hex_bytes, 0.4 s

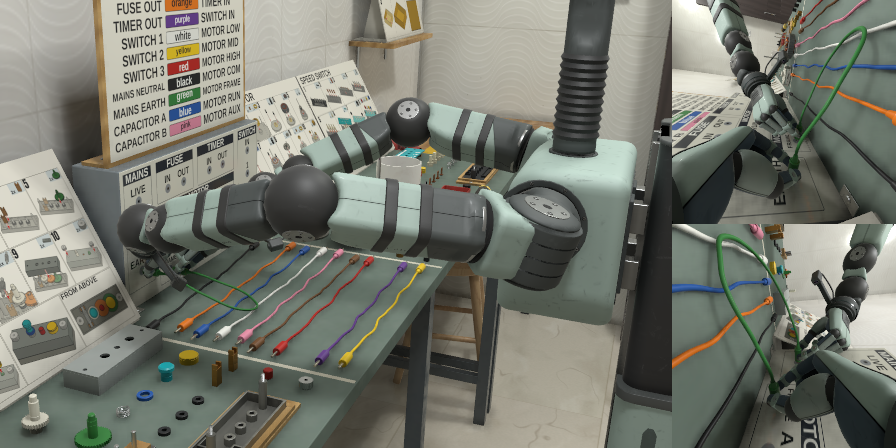R -254 528 1305, -62 78 6, -40 -25 -88, 0, tips 13 32 104, 14 50 106, 6 37 53, -9 36 47. L -290 500 1224, -42 82 40, -37 25 -89, 0, tips 14 -32 103, 14 -50 105, 6 -37 53, -9 -36 47. Base. Camera 566, 1 32 95, 100 -3 0

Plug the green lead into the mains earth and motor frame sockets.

800800800800800800FFF8008008008008008008008008008008008007A980A831800800800FFF800800800800800800800800800800800800800800800
